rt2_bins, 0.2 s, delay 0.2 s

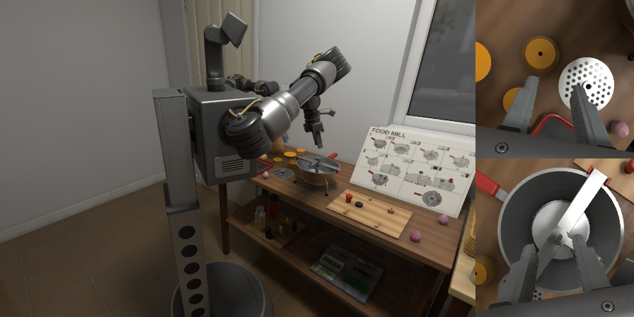R 538 41 220, 28 -11 -95, -32 -95 1, 36. L 504 277 173, 28 -25 -93, -65 -76 0, 34. Base. Camera -159 -833 623, 29 87 -41, 94 -33 -2

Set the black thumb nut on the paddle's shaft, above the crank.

0 134 121 129 128 128 125 170 137 122 128 128 128 124 175 122 128 133
